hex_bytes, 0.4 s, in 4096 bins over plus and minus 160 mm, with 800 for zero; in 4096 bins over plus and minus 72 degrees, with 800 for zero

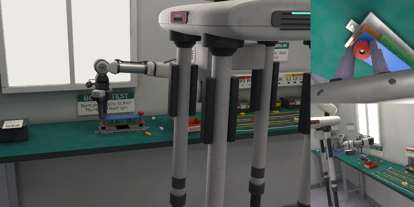R -241 433 1572, 0 100 0, 37 0 93, 27. Base. Camera 520, 0 23 97, 100 -1 0

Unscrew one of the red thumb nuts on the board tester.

80A8017FF80480A5EDA83800800800
